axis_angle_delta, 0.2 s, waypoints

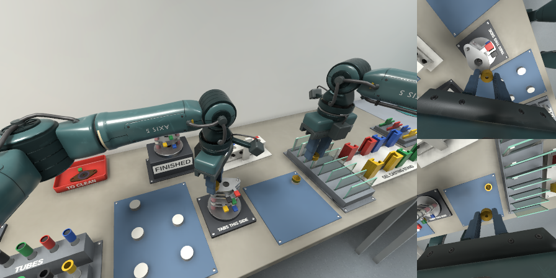R 510 -285 158, 0 0 -100, 29 -96 0, 25. L 441 -17 119, 1 0 -100, -90 44 -1, 31. Base. Head 0 37. Camera 116 0 504, 80 0 -60, -1 -100 0

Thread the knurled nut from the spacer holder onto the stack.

right position: 0.0 0.0 0.0; gripper: 2.1
left position: 0.0 0.0 -0.1; rotation: 0.00 0.00 1.00 23.8; gripper: 2.1
base: 0.0 0.0 0.0
